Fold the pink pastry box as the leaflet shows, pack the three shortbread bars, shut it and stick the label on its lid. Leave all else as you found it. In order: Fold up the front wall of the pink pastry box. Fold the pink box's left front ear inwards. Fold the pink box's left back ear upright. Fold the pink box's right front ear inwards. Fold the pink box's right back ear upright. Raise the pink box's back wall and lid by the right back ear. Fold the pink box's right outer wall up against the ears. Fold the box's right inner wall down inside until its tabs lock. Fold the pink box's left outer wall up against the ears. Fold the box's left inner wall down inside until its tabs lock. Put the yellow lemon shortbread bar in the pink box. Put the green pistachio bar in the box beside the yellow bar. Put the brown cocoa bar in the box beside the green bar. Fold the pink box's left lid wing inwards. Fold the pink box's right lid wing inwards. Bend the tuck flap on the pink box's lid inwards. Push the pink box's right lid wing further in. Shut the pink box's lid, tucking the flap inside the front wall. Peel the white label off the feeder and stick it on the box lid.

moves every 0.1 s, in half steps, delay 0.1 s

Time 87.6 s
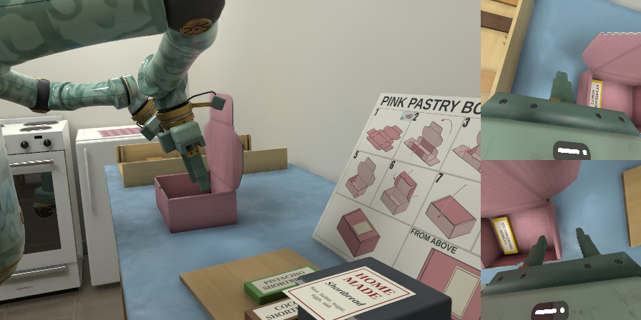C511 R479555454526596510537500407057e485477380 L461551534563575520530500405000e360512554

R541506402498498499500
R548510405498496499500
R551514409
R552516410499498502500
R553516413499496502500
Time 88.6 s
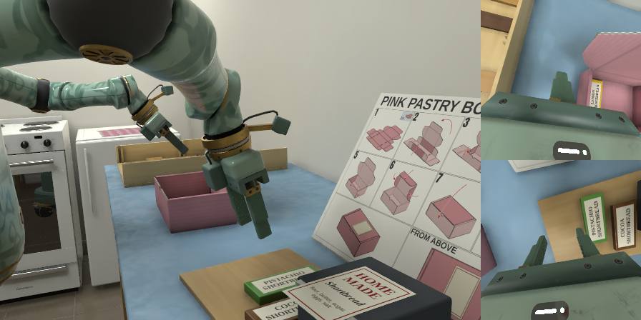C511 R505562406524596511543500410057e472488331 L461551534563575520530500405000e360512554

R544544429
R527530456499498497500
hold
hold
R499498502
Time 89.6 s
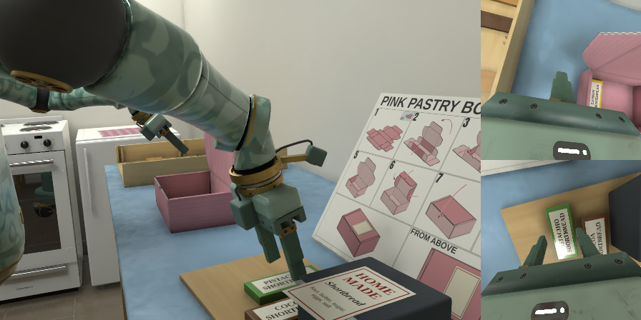C511 R513570393525596512545500411057e469491326 L461551534563575520530500405000e360512554

R500530500
R499522502
R497510501
R498502499
hold
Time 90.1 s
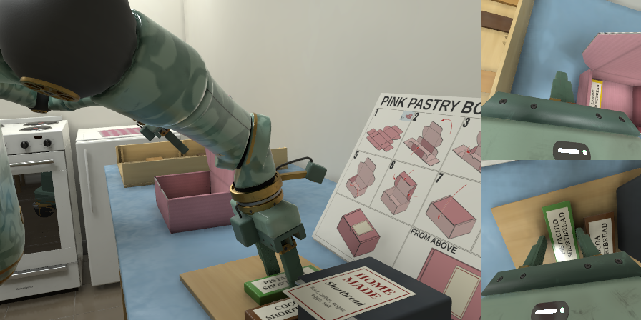C511 R513575393525596512545500411057e470492328 L461551534563575520530500405000e360512554

R500498500500500500487
R500498500
hold
hold
R500484500
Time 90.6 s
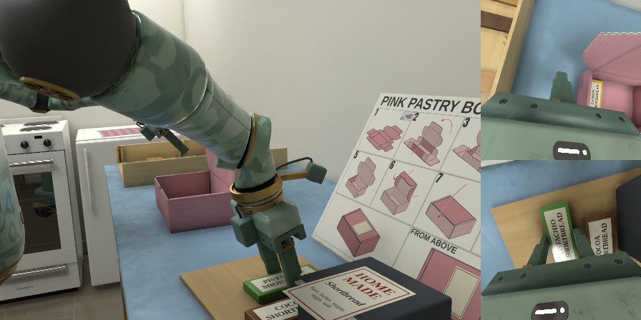C511 R513575393525596512545500411047e470492328 L461551534563575520530500405000e360512554

R500458500500500500496
R488440518e500478500
R467440550500502500500
R451452576500504500500
R443466590499504502500
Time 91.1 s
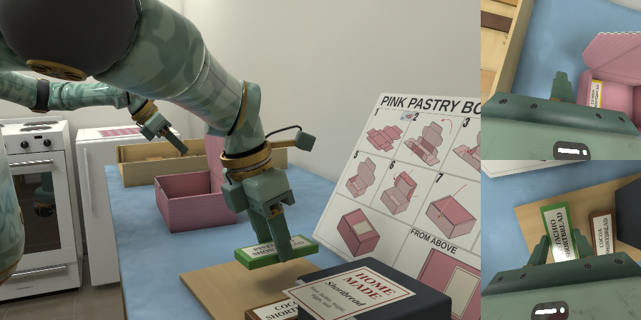C511 R507563402525596512543500410047e472488330 L461551534563575520530500405000e360512554

R444476592500504500500
R442482591500504500500e542474585
R439482592500504500500
R441480593502504501500
R443482594502504501500
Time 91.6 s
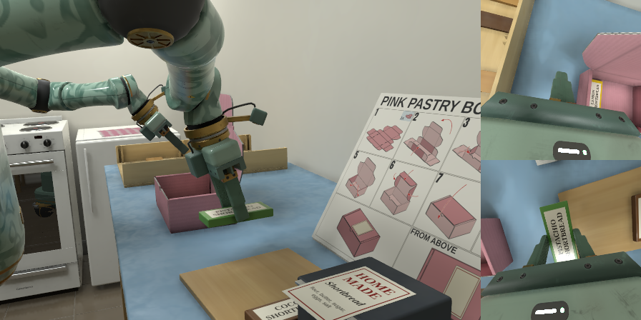C511 R492557427526596510540499408047e483481353 L461551534563575520530500405000e361512554

R443484594500504500500
R446486596500504500500
R453490600502504501500
R461496602502504501500
R467500605502504501500
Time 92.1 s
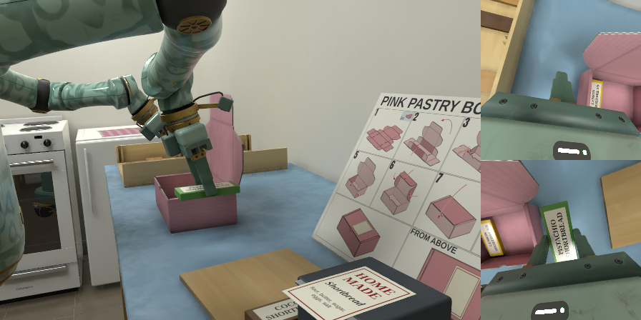C511 R479555453526596509536499407047e485477383 L461551534563575520530500405000e361512554

R468502606501504498500
R468502606501504498500
R468500606503504499500
R470500607502504501500
R478500581
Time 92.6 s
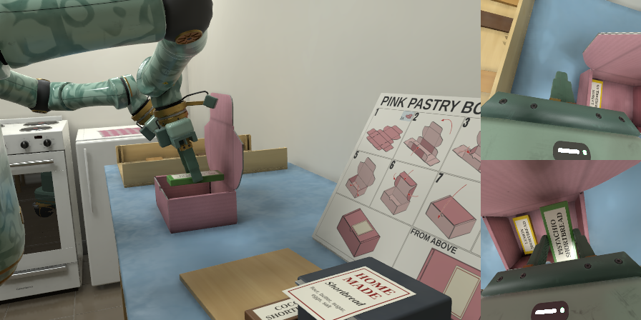C511 R471556482526596508532499405047e477479412 L461551534563575520530500405000e361512554

R488500542
R498500508503500499500
R502498497
hold
R500502504
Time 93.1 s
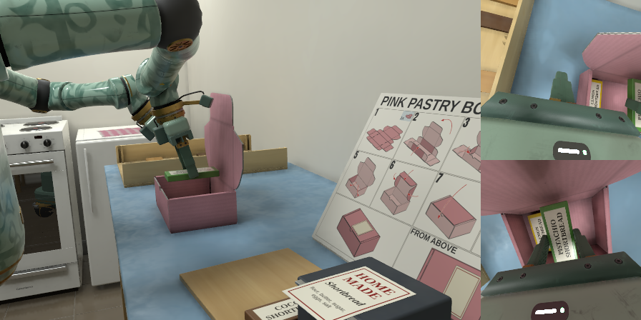C511 R469556487526596508531500405047e474480416 L461551534563575520530500405000e360512554

R497510510
R495518509
R497524505
R500546500
R499580497
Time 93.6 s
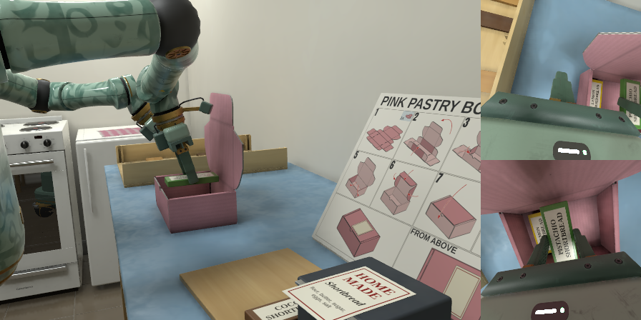C511 R469562489526596508531499405047e473485419 L461551534563575520530500405000e360512554

R498584499
R500558500
R497526505
R492510514
R493512517
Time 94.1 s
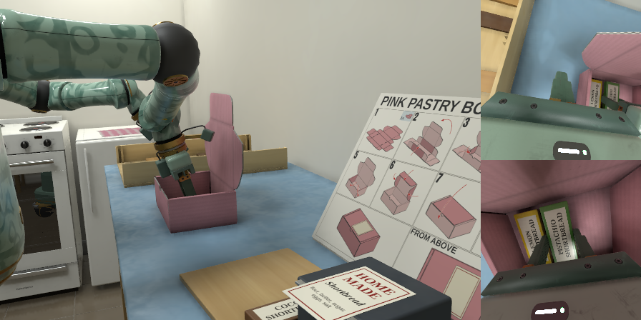C511 R468574490526596509531501405047e472494421 L461551534563575520530500405000e360512554

R497516510
R500518500497502498510
R501518498497502498505
R500518500496500500500
hold
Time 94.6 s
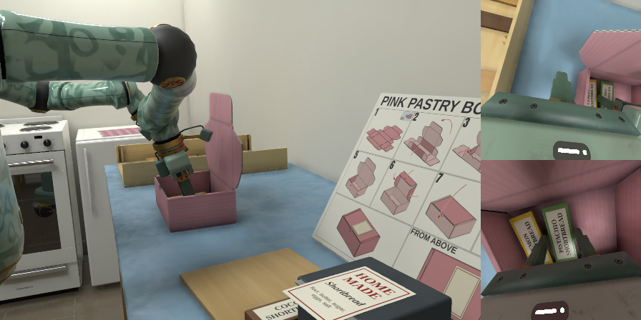C511 R468575492526596511531502405052e471494422 L461551534563575520530500405000e360512554

R500498496
R500460496
R501422498
R498402499
R499424472498500499509
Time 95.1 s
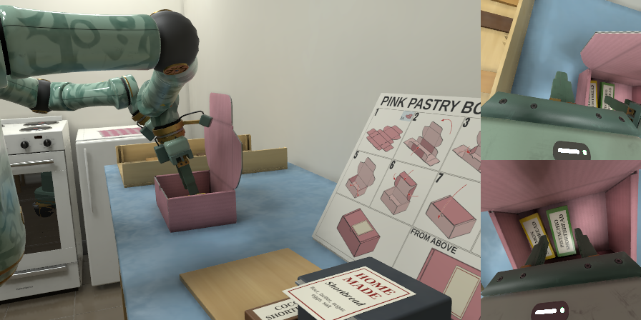C511 R468562491526596509531500405052e472485421 L461551534563575520530500405000e360512554

R507458430500498500500
R511486398
R513494386499496502500
R511496385497496501500
R509496386
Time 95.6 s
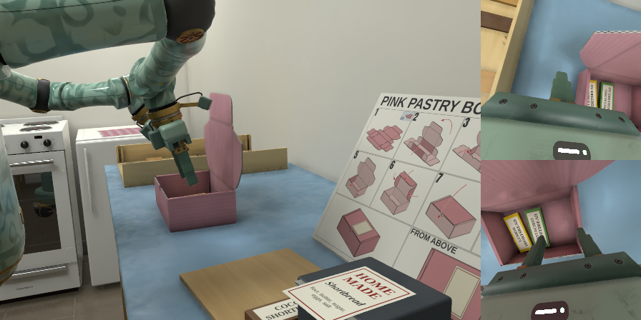C511 R470555468526596510534500406061e482477399 L461551534563575520530500405000e360512554

R510496387497498501500
R513496386499496502500
R518500386499496502500
R527506389
R537510392498496499500
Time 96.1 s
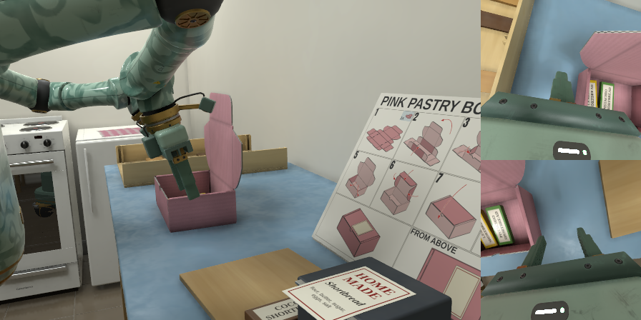C511 R475555439526596510536500407061e485477369 L461551534563575520530500405000e360512554

R542512395
R544514396497496501500
R544514396
R546512397500496500500
R545512399
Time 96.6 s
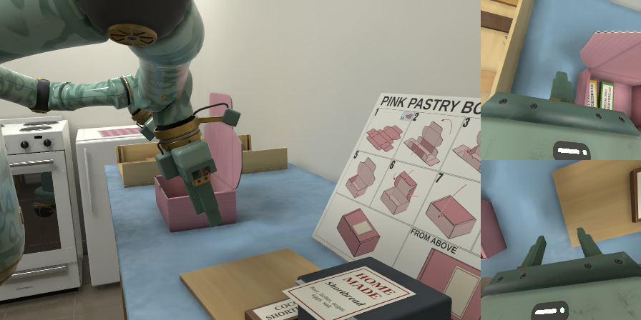C511 R487558411525596511540500408061e475484336 L461551534563575520530500405000e360512554

R545514399498498499500
R546514397498496499500
R546514397
R545514399498496499500
R545524404
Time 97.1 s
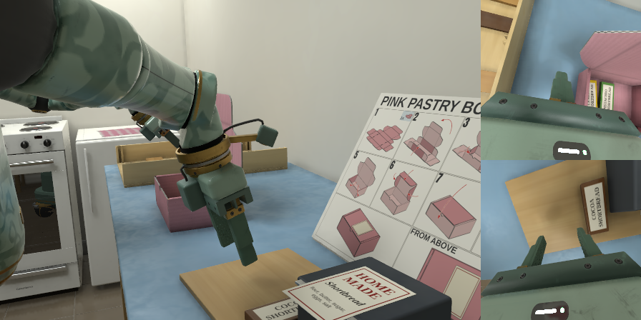C511 R499562384525596512543500410061e456492314 L461551534563575520530500405000e360512554

R541540410500496500500
R532540431
R515520465
R504504493
R499498502498500499500
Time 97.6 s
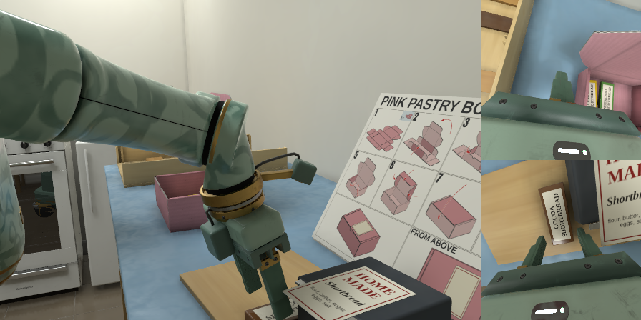C511 R505569370524596512545500411061e449494309 L461551534563575520530500405000e360512554

hold
hold
R499512502
R497524501
R498530499
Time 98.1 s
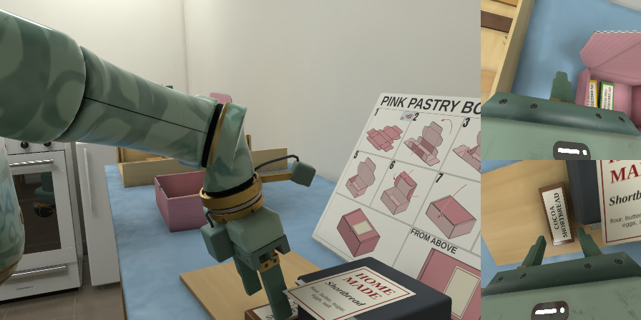C511 R505571370525596512545500411061e450494310 L461551534563575520530500405000e360512554

R500528500
R500518500
hold
hold
R498498499500498500483
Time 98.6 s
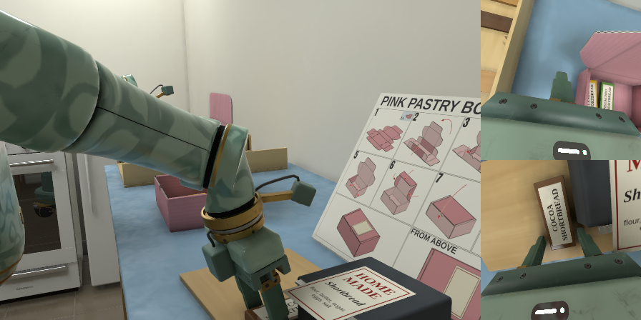C511 R505575370525596512545500411061e452494311 L461551534563575520530500405000e360512554

hold
hold
hold
R500494500500500500496
R500472500
R496448507
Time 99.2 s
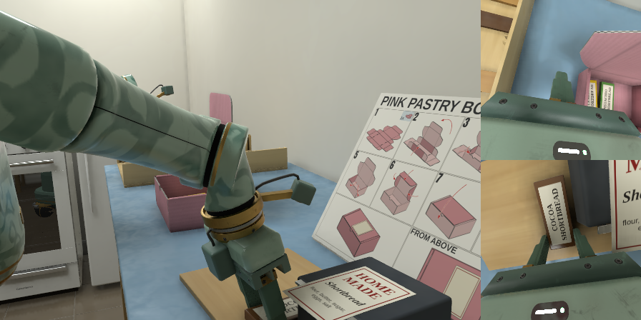C511 R505573370524596512545500411047e451494310 L461551534563575520530500405000e360512554

R482440536500502500500
R467446568500504500500
R458462591500504500500
R454476598500504500500
R454484598500504500500e571480562
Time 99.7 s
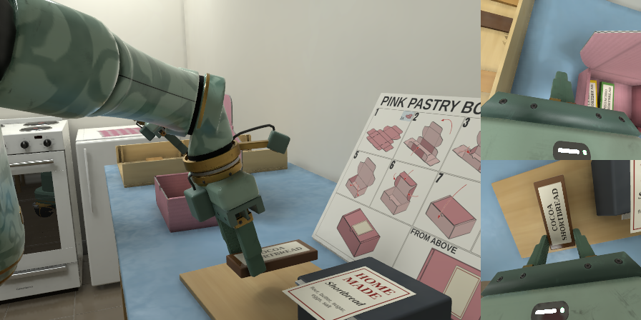C511 R497561388525596511543499410047e459491316 L461551534563575520530500405000e360512554

R454486598500504500500e575472576
R454486598502504501500
R453488597502504501500
R453486600502504501500
R453486597500504500500
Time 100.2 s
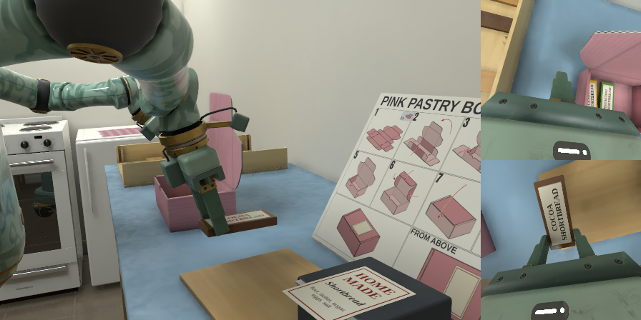C511 R485558414525596510539499408047e477484340 L461551534563575520530500405000e361512554

R454486598501504498500
R454488598503504499500
R454488598502504501500
R456488599502504501500
R462492600500504500500
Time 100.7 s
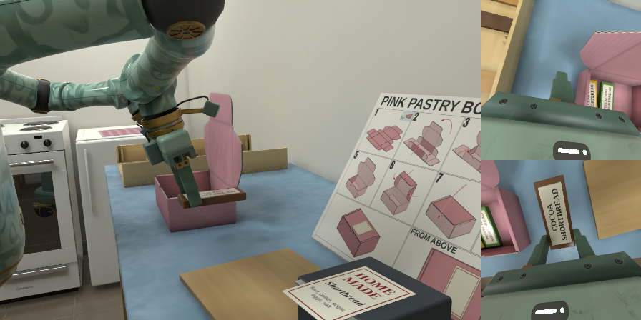C511 R474555441526596509535499406047e485479373 L461551534563575520530500405000e361512554

R468498603500504500500
R471500605503504499500
R474502604503504499500
R476502605503504499500
R477502599
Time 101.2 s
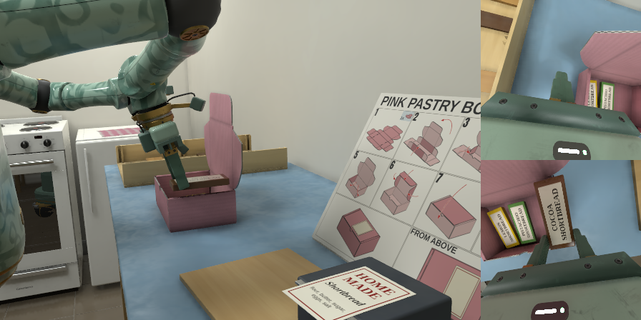C511 R466556468526596507531499405047e481478403 L461551534563575520530500405000e361512554

R486500563
R495498522
hold
hold
R501498498500502500500
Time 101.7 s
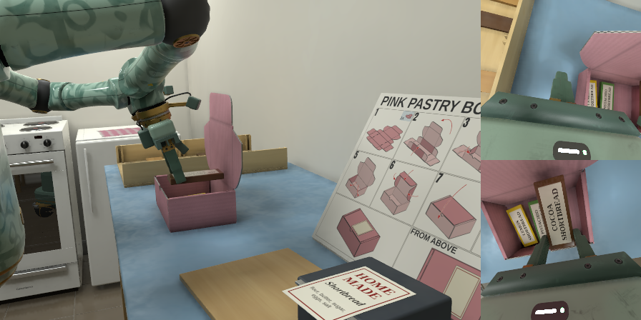C511 R464556477526596508531500405047e478479410 L461551534563575520530500405000e361512554

hold
R504502493500500500500
R507510483500498500500
R507518483
R503526490
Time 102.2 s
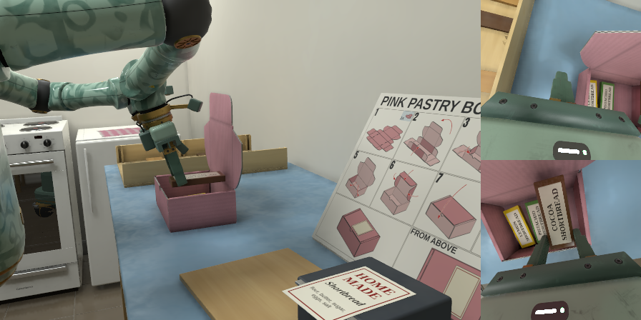C511 R465558474526596508531500405047e479480408 L461551534563575520530500405000e360512554

R499548497
R500580500
R498586499
R498564499
R498536499500500500510
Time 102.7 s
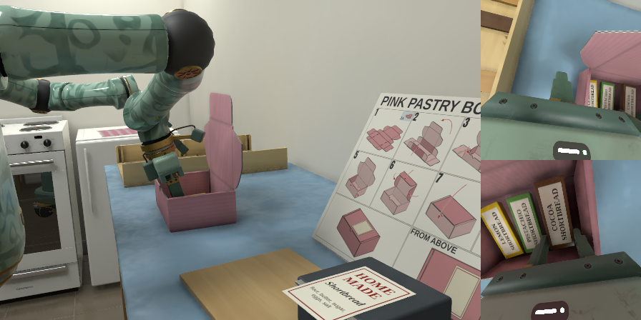C511 R465575474526596508531500405047e479492410 L461551534563575520530500405000e361512554

R500514500500500500505
hold
hold
R498478499
R498440499
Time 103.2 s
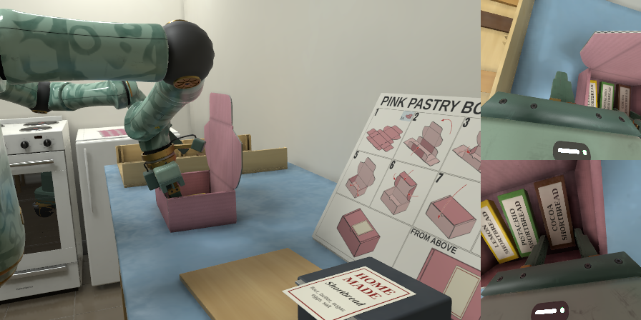C511 R465576474526596508531500405052e479493410 L461551534563575520530500405000e361512554

R498412499
R501404498
R505426491502500492482
R512464479504500480500
R518492469509500471500
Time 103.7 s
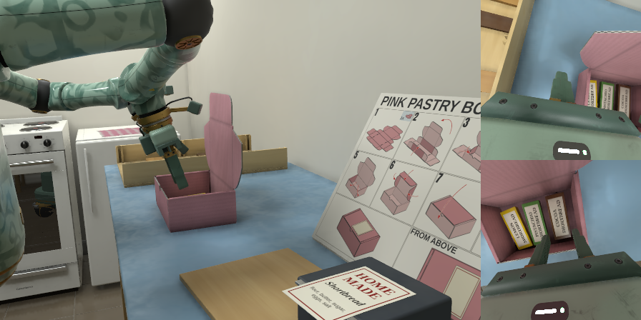C511 R466557472532594510531499405034e479478407 L461551534563575520530500405000e360512554

R519500465510500469500
R520498463510500469500
R519498465510500469500
R516500472507500474500
hold
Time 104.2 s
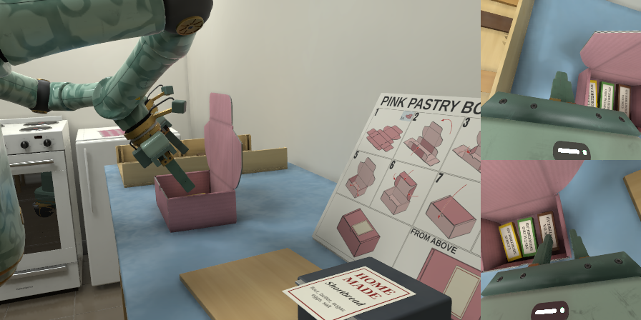C511 R471557463556581518531500405034e479475405 L461551534563575520530500405000e360512554

hold
R500498500500500500500
hold
hold
hold
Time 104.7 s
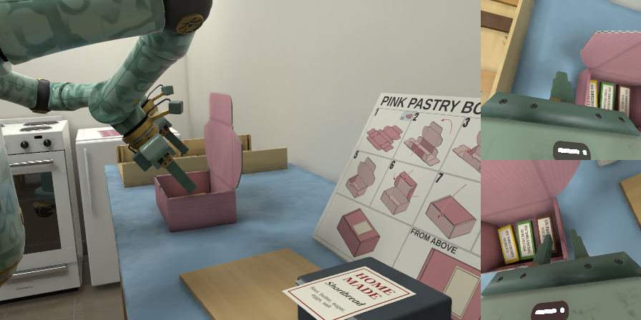C511 R472557463557580518531500405034e479475405 L461551534563575520530500405000e360512554

R503520502 L528496507
R510544503 L557492513
R514564503e508560502 L574490516502502501500
R514568503e510576494 L569490516
R506544501e507558492 L541492509
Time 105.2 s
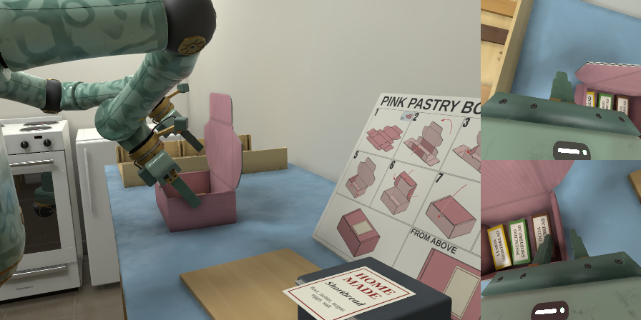C511 R474569464557580518531499405034e481487405 L475550537563575520529501404000e372513551

R500516500e503526495 L514494503501500498500
hold
R498498499500498500466
hold
hold
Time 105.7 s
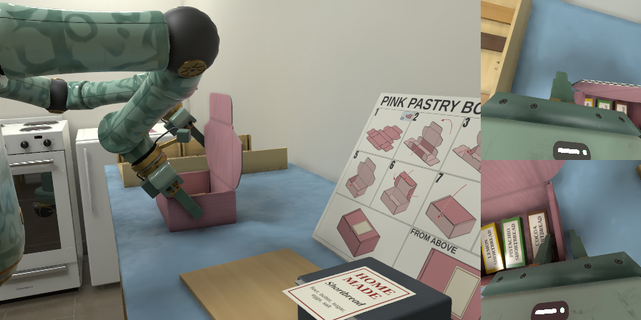C511 R474571464557580519532499405009e481490404 L476549538563575520529501404000e373513551

hold
L497498496
L497500485
L497500473
L486498472
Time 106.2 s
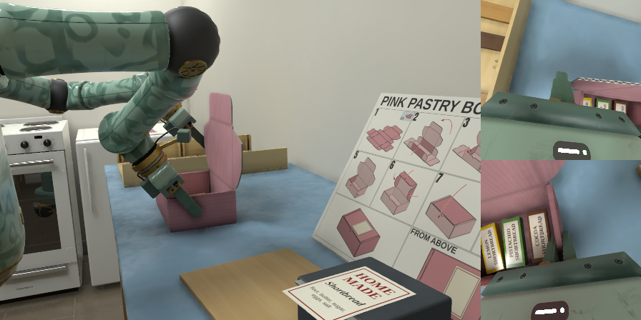C511 R474571464557580518530499405009e481490404 L476549535563574520529501404000e373513550

L474500469
L468502466
L471502458
L478500453
L485500448
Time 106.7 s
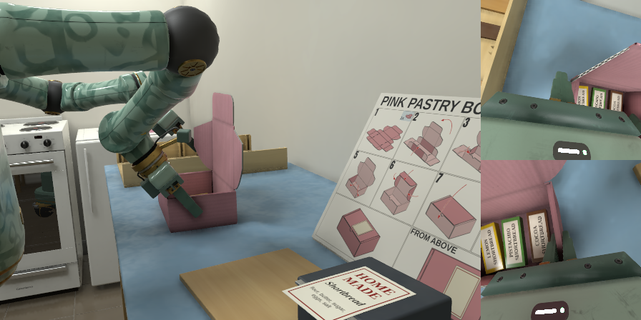C511 R474571464557580517530499405009e481490405 L469549527564574520529501404000e370514551

L496500445
L505504446e533502486
R498498503501496498500 L513512448
L519516453
L528520463
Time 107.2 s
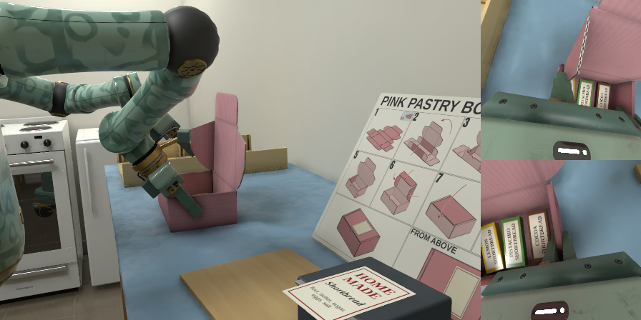C511 R474571464557580517530499405009e481490405 L470551514564574520529501404000e378516548

L535522469
L538518478
L537516486
L536512497
L531508501
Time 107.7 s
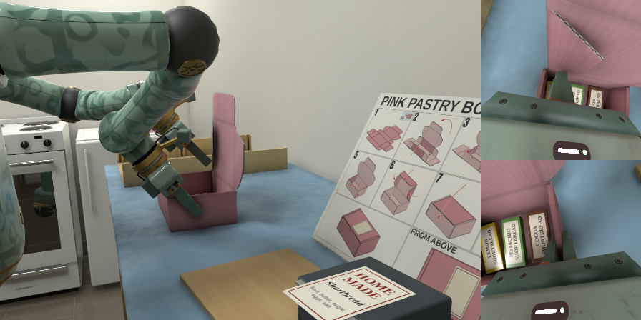C511 R475571464557580518530499405009e481490405 L480555509563575520529501404000e386519542

L520504502
hold
L502498501
hold
hold
L466492490
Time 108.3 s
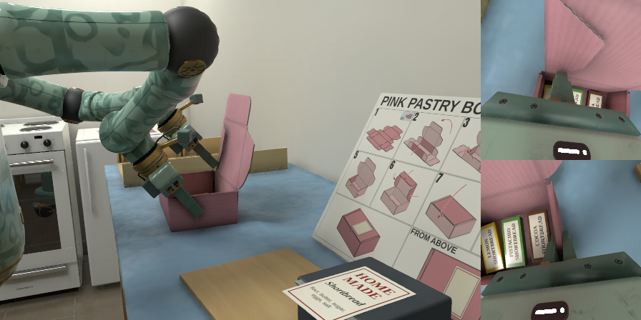C511 R475571464557580517529499404009e481490405 L482556509563575520529501404000e388519541

R496498500500494500521 L431484480
L414482477
R498494499 L414486482499500502534e458492527
R498474499 L422508516497502510500e440486533
R495448497 L433528550493504517500e428484535
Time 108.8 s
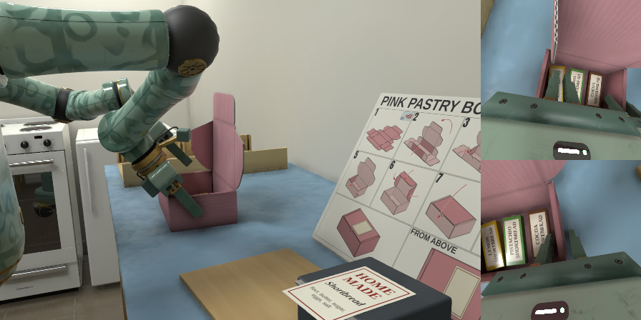C511 R474569464557580519532499405030e481488404 L463554507562576519528501404034e376518547

R492436498 L458524543495504513500
R496440495500502500470 L483510518
R520454477500502496500
R542472457501502494500
R552480449502502492500
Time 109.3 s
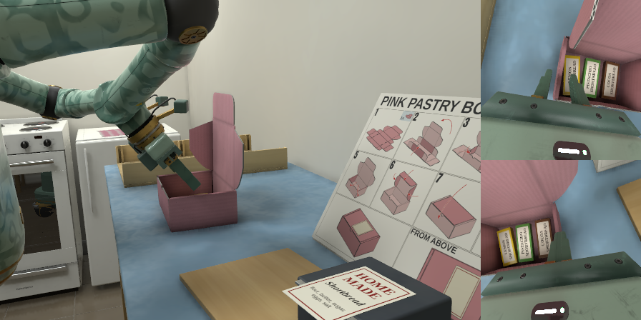C511 R477555459559579519531499405000e482478397 L457558513558580516526500404034e370517550

R553480450504502493500
R555480451502504492500
R552482451502504492500
R531488469
R510496490
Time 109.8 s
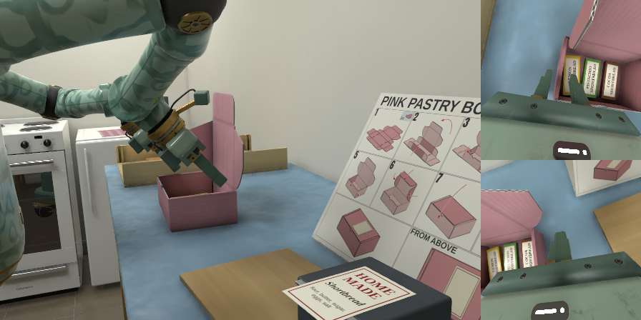C511 R490551447564574519529500404000e485477380 L457557513558580516526500404034e370517550

R500500500
hold
hold
hold
hold
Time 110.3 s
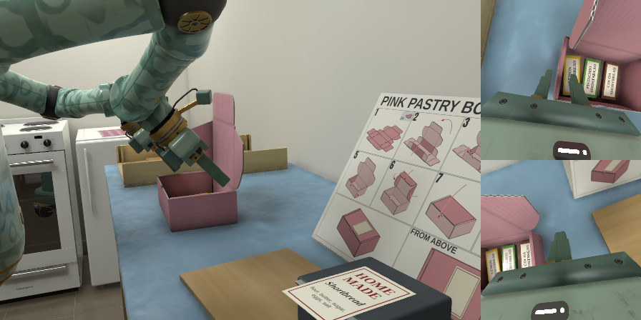C511 R490551447564574519529500404000e485477380 L457557513558580516526500404034e370517550

R498498499
hold
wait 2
R524496514 L503520502498498499500
R550492526 L507542504
R563490531 L510562506
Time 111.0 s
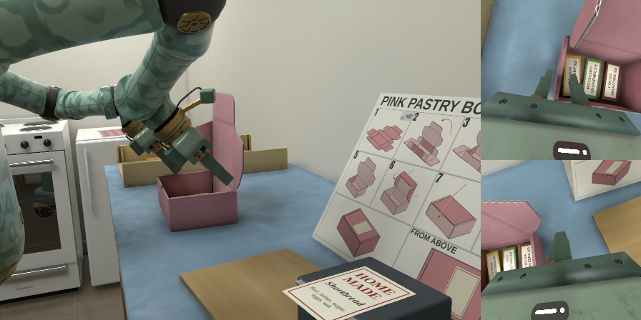C511 R497550451564574519529499404000e485477380 L459563513558580516527499404034e369519549

R559490530 L511566504
R535494519 L506544501
R510496506 L500516500
hold
L498498499500500500466
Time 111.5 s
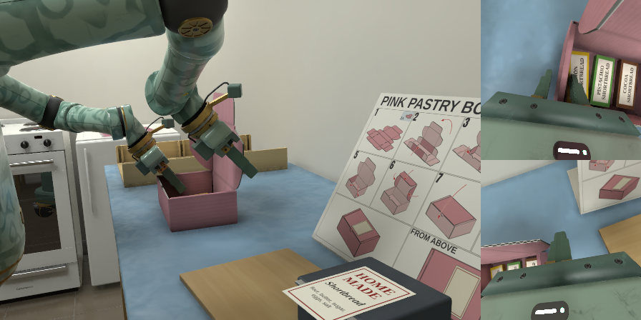C511 R503549454564575519529500404000e485478380 L460571514558580516527499404034e369524547

hold
hold
hold
R497500501
R491500511
R481500522
